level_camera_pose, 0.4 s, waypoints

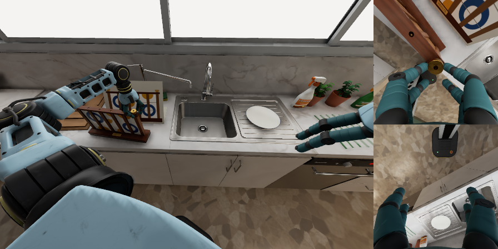R 306 227 118, 0 100 0, -85 0 52, 112, tips 19 -66 131, 19 66 131, -19 66 131, -19 -66 131. L -276 462 492, 0 100 0, 75 0 66, 26, tips 18 21 132, 19 -21 131, -19 -21 131, -19 21 131. Base. Head 32 49. Camera 1630, 0 75 66, 100 0 0
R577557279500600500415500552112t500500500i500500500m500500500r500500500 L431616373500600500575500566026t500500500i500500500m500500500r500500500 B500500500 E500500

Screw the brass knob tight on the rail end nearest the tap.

R576557279500600500415500552112 L430616372500600500590500544008t500487495i500520492m500520493r500480492
